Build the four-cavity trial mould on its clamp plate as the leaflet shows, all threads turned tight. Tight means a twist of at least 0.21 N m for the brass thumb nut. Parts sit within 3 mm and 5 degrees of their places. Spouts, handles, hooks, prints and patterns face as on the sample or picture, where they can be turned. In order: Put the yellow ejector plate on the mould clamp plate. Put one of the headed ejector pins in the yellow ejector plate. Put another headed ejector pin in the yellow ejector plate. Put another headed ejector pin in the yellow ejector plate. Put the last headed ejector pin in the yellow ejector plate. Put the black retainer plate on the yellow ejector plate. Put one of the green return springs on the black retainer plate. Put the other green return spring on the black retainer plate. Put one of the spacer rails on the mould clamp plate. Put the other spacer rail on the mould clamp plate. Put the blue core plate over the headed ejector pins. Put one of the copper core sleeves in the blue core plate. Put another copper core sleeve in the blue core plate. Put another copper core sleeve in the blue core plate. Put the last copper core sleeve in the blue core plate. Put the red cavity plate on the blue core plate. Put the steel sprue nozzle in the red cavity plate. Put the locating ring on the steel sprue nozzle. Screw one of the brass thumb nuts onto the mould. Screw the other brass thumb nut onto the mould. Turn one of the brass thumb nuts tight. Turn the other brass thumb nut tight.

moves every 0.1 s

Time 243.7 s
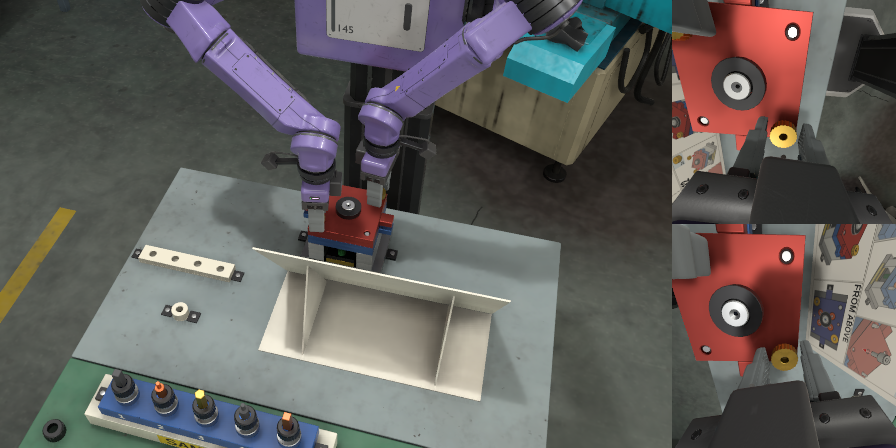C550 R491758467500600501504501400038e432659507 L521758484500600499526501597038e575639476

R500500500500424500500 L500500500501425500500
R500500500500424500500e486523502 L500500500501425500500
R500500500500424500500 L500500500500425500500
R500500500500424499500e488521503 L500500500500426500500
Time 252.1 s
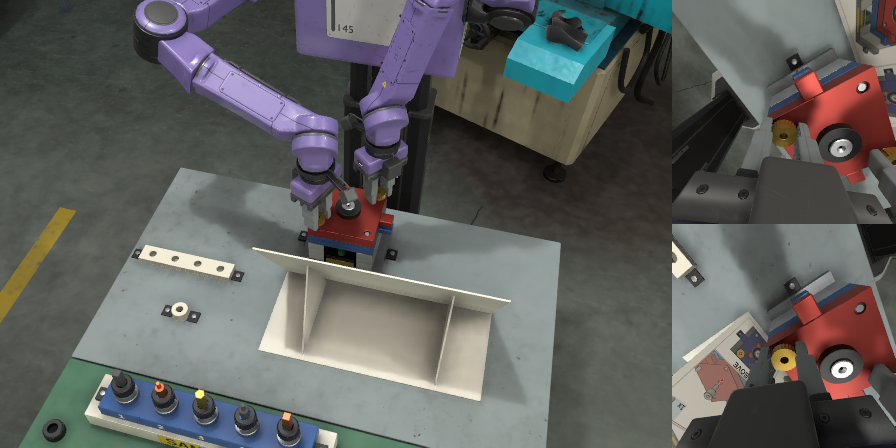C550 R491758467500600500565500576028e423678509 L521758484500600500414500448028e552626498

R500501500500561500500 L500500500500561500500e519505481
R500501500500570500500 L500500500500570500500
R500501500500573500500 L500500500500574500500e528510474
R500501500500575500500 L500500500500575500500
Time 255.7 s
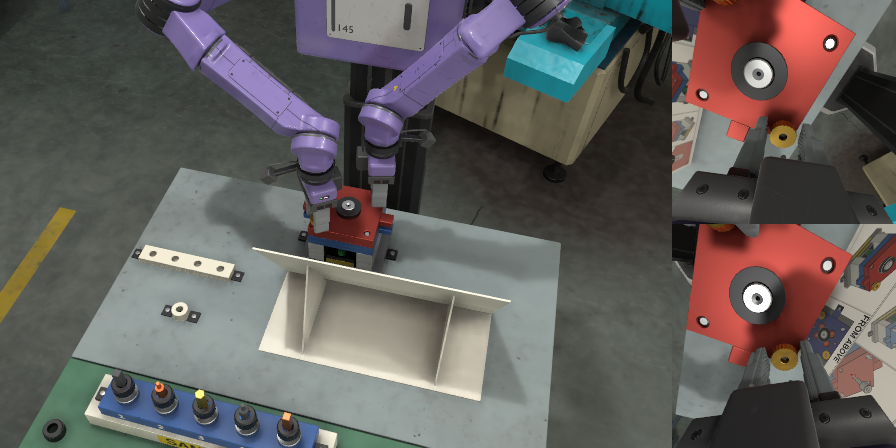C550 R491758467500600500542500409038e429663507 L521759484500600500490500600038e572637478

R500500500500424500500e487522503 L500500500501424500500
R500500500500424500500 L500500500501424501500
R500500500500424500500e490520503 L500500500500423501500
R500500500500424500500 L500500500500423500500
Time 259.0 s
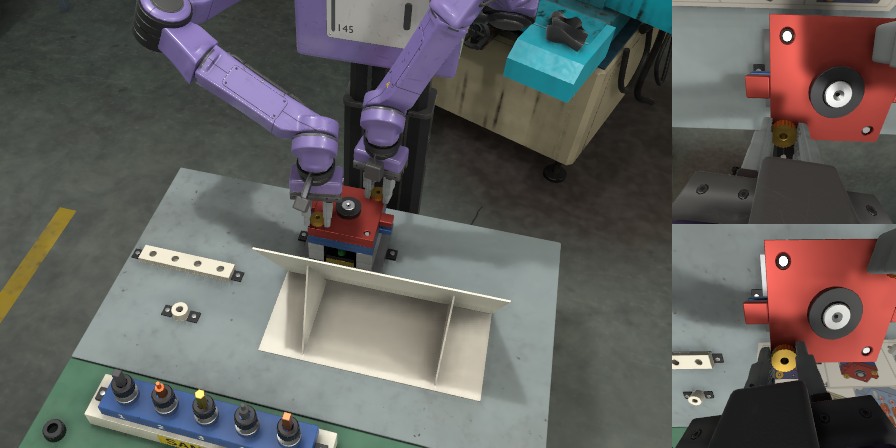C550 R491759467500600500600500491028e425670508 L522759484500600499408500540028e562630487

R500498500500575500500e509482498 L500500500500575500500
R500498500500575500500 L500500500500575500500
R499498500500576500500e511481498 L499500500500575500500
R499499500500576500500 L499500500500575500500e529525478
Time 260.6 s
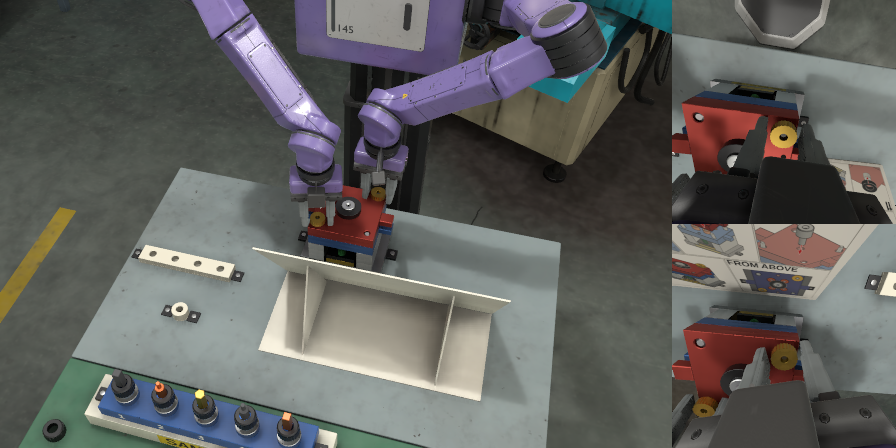C550 R491758467500600500400500499038e444646507 L521759484500600500595500469038e588655469

R500500500500500500500 L500500500500500500500
R500500500500487500500 L500500500500487500500
R500500500500471500500 L500500500500472500500e496494502
R500500501500452500500 L500499500500453500500
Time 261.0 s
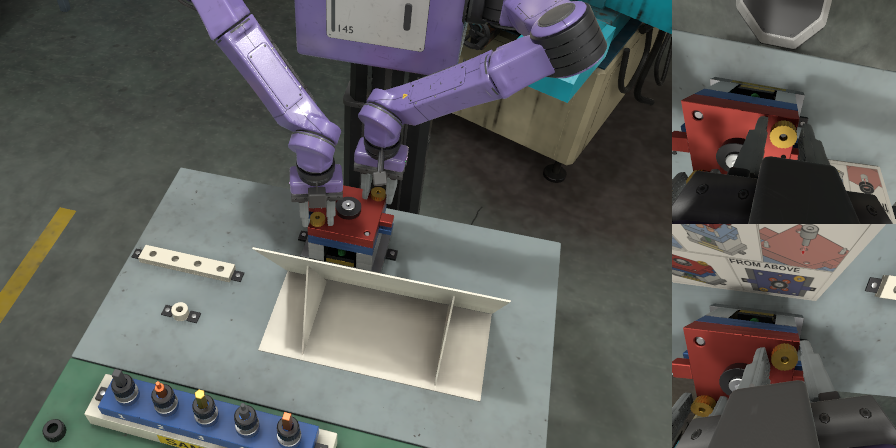C550 R491758467500600500400500494038e444647507 L521759484499600500596500473038e587654469

R500500501500438500500e477521498 L500499500500439500500e489486505
R500500500500430500500 L499499500500431500500
R499500500500426500500e476526499 L500500500500427500500e485481508
R499500499500425500500 L500500500500426500500
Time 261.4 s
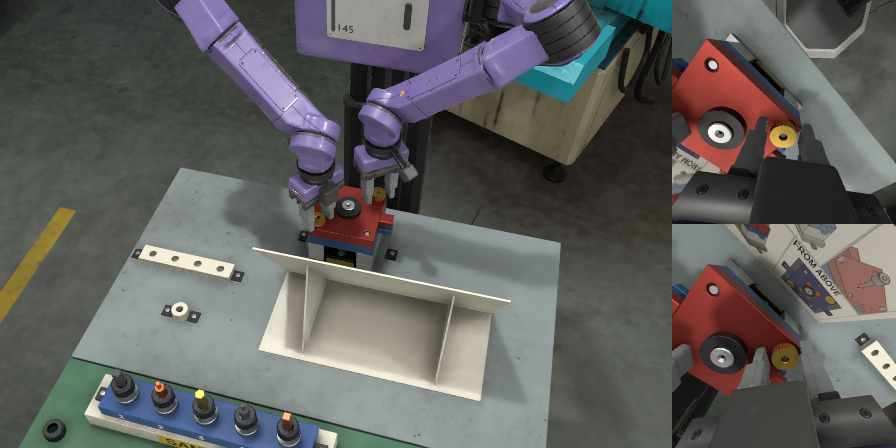C550 R491758467500600501431501428038e437653507 L521759484500600499590501544038e583649471

R500500500500424500500e480525500 L500500500501425500500
R500500500499424500500 L500499500501425500500e480479512
R500500500499424500500 L500500500500425500500
R500500500499424500500e485523502 L500500500500425500500e477478516
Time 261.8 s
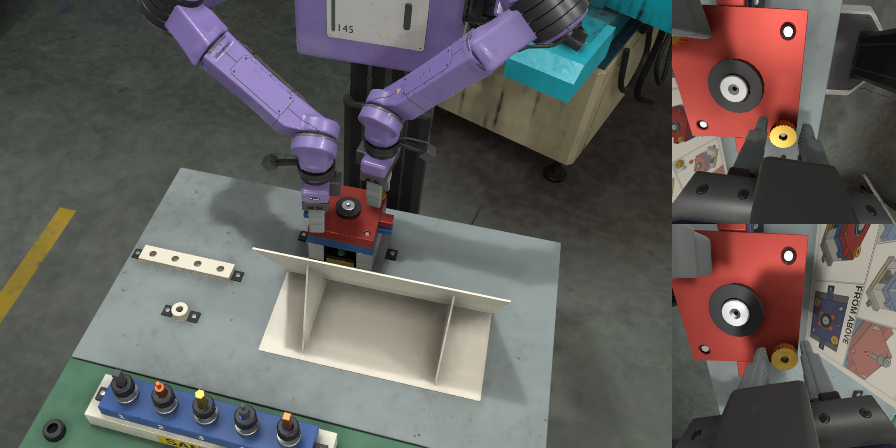C550 R491758467500600500506500400038e431661507 L522759484500600500530500595038e577642475

R500500500500424500500 L500500500500425500500
R500500500500424500500e488522502 L500500500500425500500e475479519
R500500500500424500500 L500500500500426500500
R500500500500424500500e489520503 L500500500500426500500
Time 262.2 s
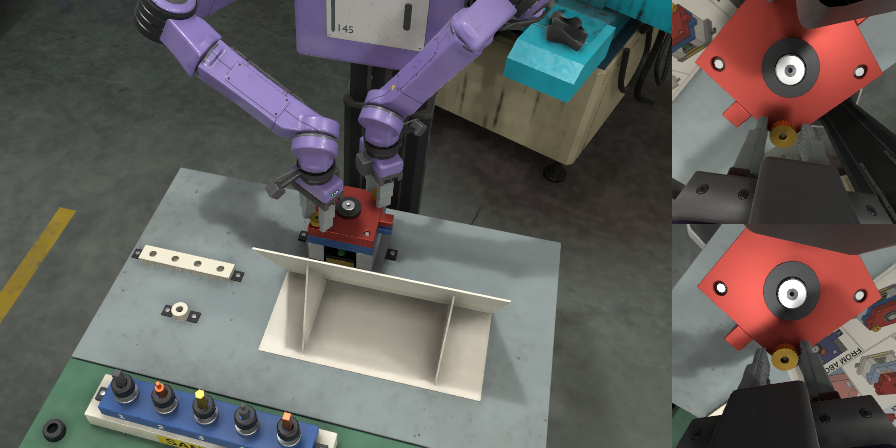C550 R491758467500600500577500437038e427667507 L521759484500600500451500587038e569635481

R500500500500424500500 L500499500500426500500
R500500500500424500500e491521503 L500499500500425500500
R500500500499424500500 L500499500500425501500
R500500500500424499500e492520504 L500500500500425501500e475489524
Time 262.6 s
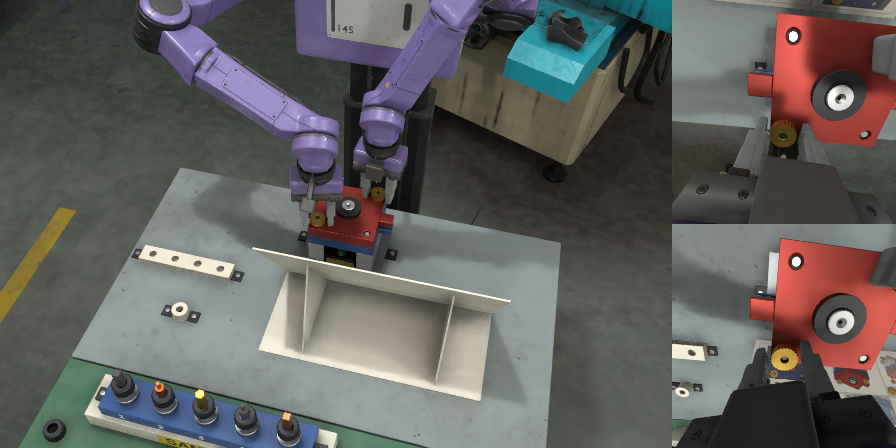C550 R491758467500600500600500503038e424673508 L521759484500600500406500534038e560629489

R500500500500426499500 L500500500500427501500
R500500500500433500500e493516503 L500500500500435500500
R500500500499445500462 L500500500500446500462
R500500500500463500500 L500500499500464500500
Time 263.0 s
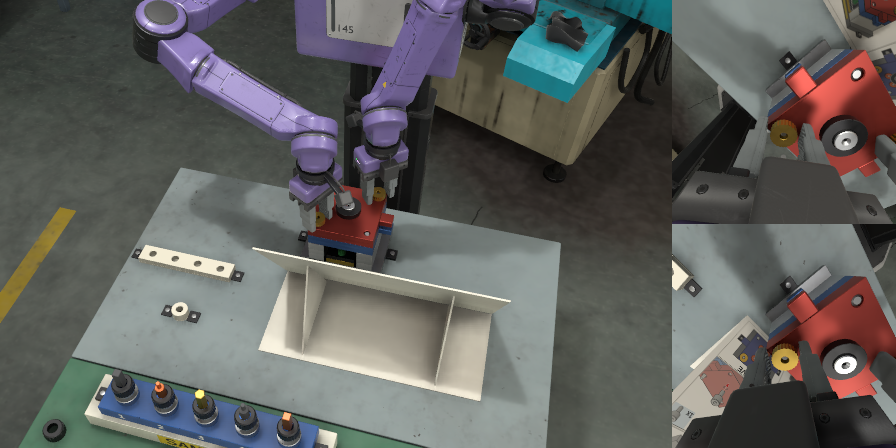C550 R491758467500600500563500577029e422679509 L521759484500600500412500453036e553627496

R500500500
hold
hold
hold
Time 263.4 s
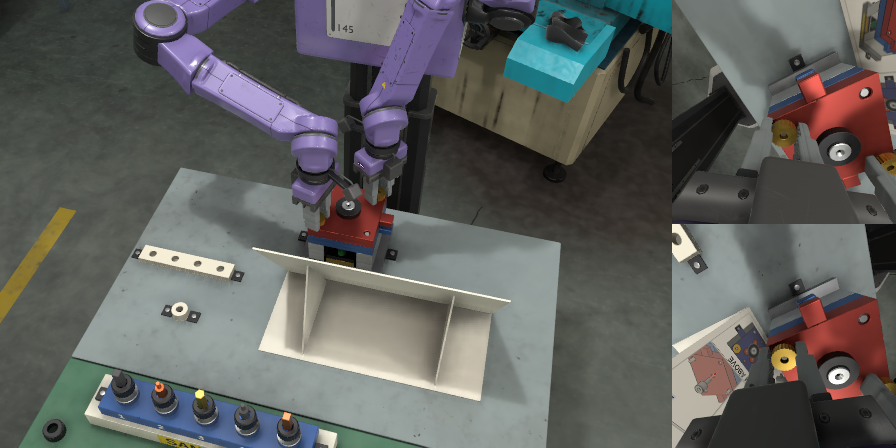C550 R491758467500600500549500587029e422679509 L521759484500600500421500439028e551627497

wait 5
R500501500
hold
hold
R500501500500513500500 L500500500500513500500
R500501500500527500500e501497499 L500500500500528500500
R500501500500545500500 L500500500500546500500
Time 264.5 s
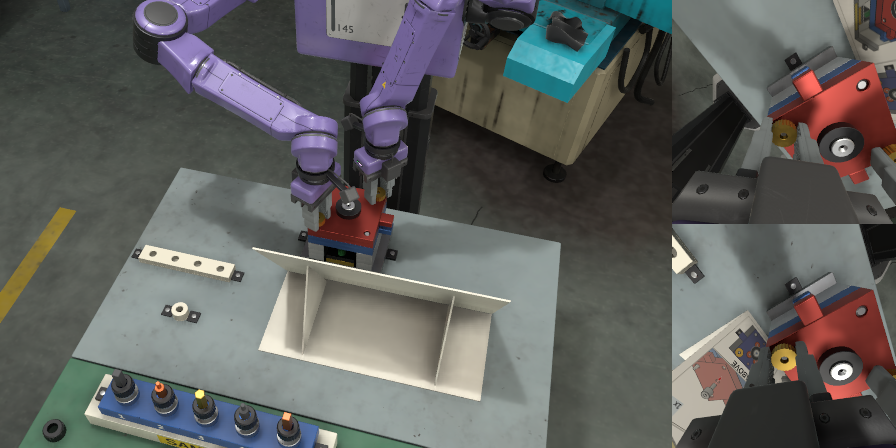C550 R491758467500600500558500582029e422679509 L521759484500600500415500447028e552627496

R500501500500557500500 L500500500500558500500e520506481
R500501500500565500500 L500500500500565500500
R500501500500569500500e506486497 L500500500500569500500
R500501500500570500500 L500500500500570500500
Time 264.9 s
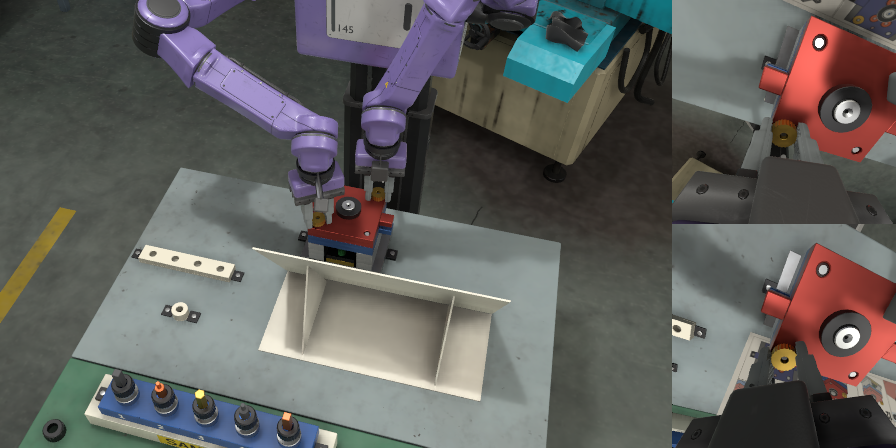C550 R491758467500600500598500521029e424675509 L522759484500600499402500520028e558629491

R500501500500570500500e507485497 L500500500500570500500e530515472
R500501500500570500500 L500500500500570500500
R500501500500570500500e507484498 L500500500500570500500
R500501500500571500500 L499500500500570500500
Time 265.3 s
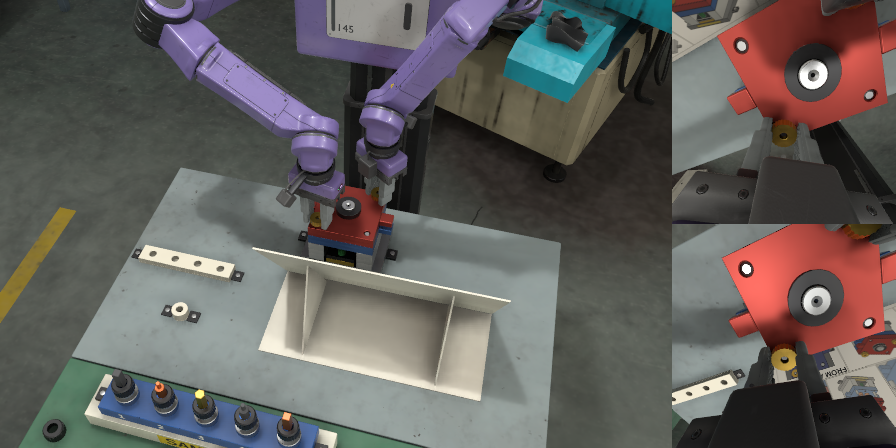C550 R491758467500600500585500448029e426669508 L522759484500600499443500582028e567633482

R500501500501571500500 L499500500500570500500e530524477
R500501500501571500500 L499500500500570499500
R500501500501570500500e511482498 L499500500500570500500
R500501500500570500500 L499500500500571500500
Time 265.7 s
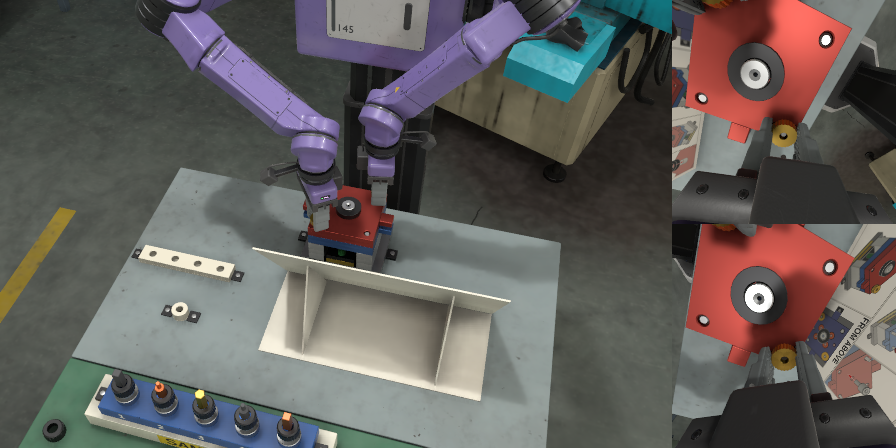C550 R491759467500600500526500403029e429663507 L522759484500600500515501599028e575640476

R500501500500570500500e513482499 L499500500500571500500e522523486
R500501500500571500500 L499500501500571500500
R500501500501569500500e515482499 L499500501500569500500e519522489
R500501500501562500500 L499500501500562500500
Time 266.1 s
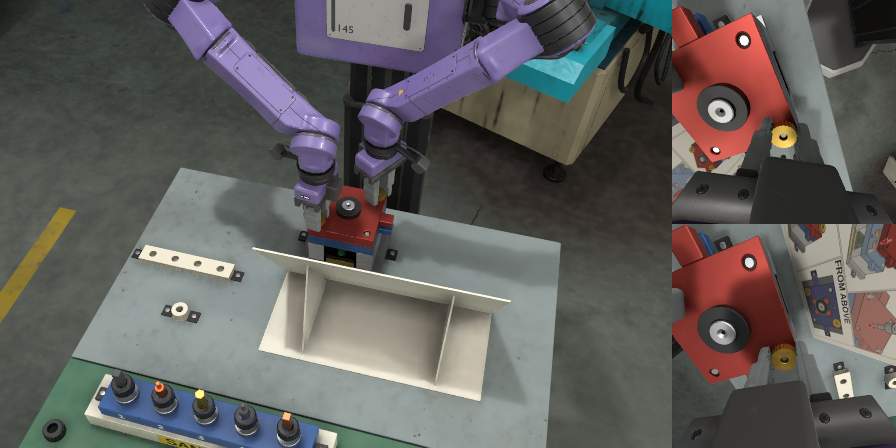C550 R491759467500600500453500412029e434657507 L521759484500600500579500562029e582647472

R499501500501552500500 L500500500500552500500
R500501500500535500500 L500500500500535500500
R500501500500520500500
hold
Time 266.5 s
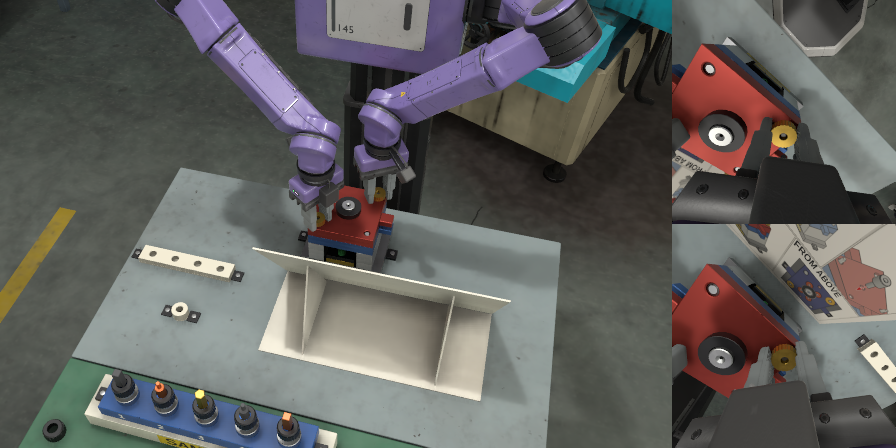C550 R491759467500600500425500434029e437653507 L521759484500600500596500530028e585650470

L500500500500503500500
hold
hold
hold
R500500500500519500500e503497500 L500500500500519500500e505507497
